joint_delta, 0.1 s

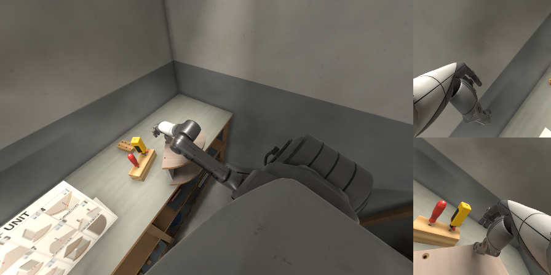R joints 7 14 -13 118 10 -59 7, 628 -209 239, 40 11 -91, 88 25 41, 46, tips 14 21 133, 25 83 135, 6 83 135, -11 83 131. L joints 38 36 -22 122 11 -89 35, 691 254 468, 42 13 -90, -91 9 -41, 42, tips 12 -11 131, 16 -91 132, 7 -47 80, -11 -44 71. Torso joints 931. Base. Head -43 49. Camera 112 -52 806, 48 -44 -75, -68 -74 0

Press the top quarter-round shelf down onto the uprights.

R496497498484499518496502t499498500i499500500m500499500r500500500 L501499499496501502499501t500500500i499500500m500499500r500500500 B500500500 E500500
